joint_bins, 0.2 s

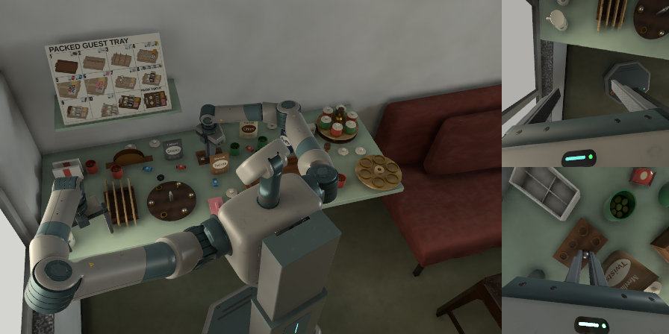R joints 81 25 -92 81 -98 83 -48, 681 -132 27, 0 0 -100, -97 -26 0, 16. L joints 19 122 -16 128 118 -76 25, 345 494 290, 0 0 -100, 0 -100 0, 128. Torso joints 663. Base. Camera -576 509 1558, 54 -38 -75, -54 -84 4

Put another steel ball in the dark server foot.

134 130 131 132 133 134 129 23 128 128 128 128 128 128 128 255 128 128 128 128
